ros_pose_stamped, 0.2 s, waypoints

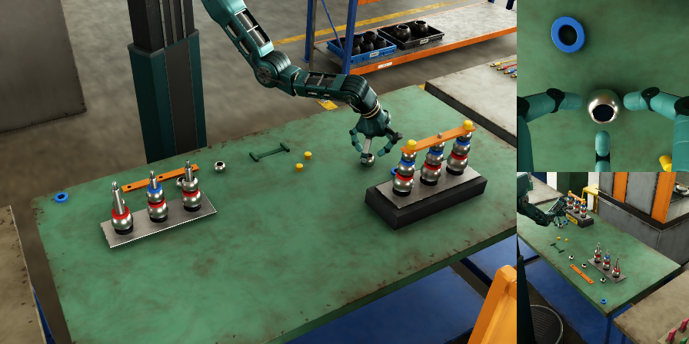R 635 67 852, 0 0 -100, -72 -70 0, 54, tips 0 -35 140, 31 18 141, -30 18 140. Base. Camera 1148 -1167 1806, -47 63 -62, 80 60 0
pose: {position: {x: 0.6346, y: 0.0668, z: 0.8520}, orientation: {x: 0.921, y: -0.390, z: -0.001, w: 0.001}}
gripper: {position: 0.0538}
thumb: {thumb_x: 0.0000, thumb_y: -0.0350, thumb_z: 0.1404}
index: {index_x: 0.0306, index_y: 0.0177, index_z: 0.1408}
middle: {middle_x: -0.0305, middle_y: 0.0176, middle_z: 0.1401}
base: {forward: 0.0000, left: 0.0000, turn_left: 0.000}

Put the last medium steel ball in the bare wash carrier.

pose: {position: {x: 0.6344, y: 0.0669, z: 0.8312}, orientation: {x: 0.921, y: -0.390, z: 0.000, w: 0.000}}
gripper: {position: 0.0534}
thumb: {thumb_x: 0.0000, thumb_y: -0.0351, thumb_z: 0.1404}
index: {index_x: 0.0302, index_y: 0.0174, index_z: 0.1403}
middle: {middle_x: -0.0301, middle_y: 0.0170, middle_z: 0.1401}
base: {forward: -0.0001, left: 0.0000, turn_left: 0.000}
